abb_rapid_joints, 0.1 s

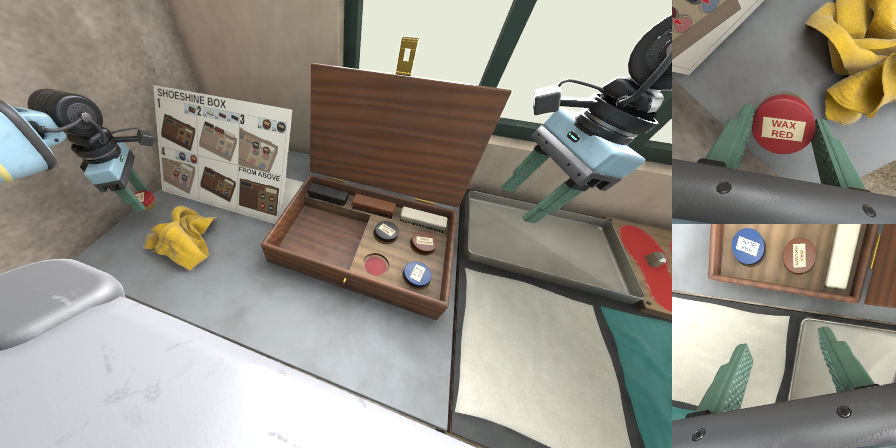R joints 120 33 -80 81 -76 96 -61, 562 -157 222, -9 22 -97, 93 36 -1, 61. L joints 104 84 -83 84 -91 83 -53, 434 617 86, 2 1 -100, -78 -62 -2, 52. Torso joints 404. Base. Head 20 50. Camera 187 26 505, 60 22 -77, 34 -94 0
T_ROB_R: MoveAbsJ [120.4,32.8,-80.0,80.7,-76.5,95.9,-61.0], vmax, fine, tool0;
T_ROB_R: g_MoveTo 61.0;
T_ROB_L: MoveAbsJ [104.2,84.4,-83.1,83.6,-91.1,83.0,-52.5], vmax, fine, tool0;
T_ROB_L: g_MoveTo 52.0;
Set_torso [404.1];
Set_base [0.0,0.0,0.0];
Set_head [20.0,50.0];

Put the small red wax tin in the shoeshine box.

T_ROB_L: MoveAbsJ [107.7,81.5,-79.4,85.1,-92.0,90.3,-49.1], vmax, fine, tool0;
T_ROB_L: g_MoveTo 42.0;
Set_base [0.1,0.1,0.0];
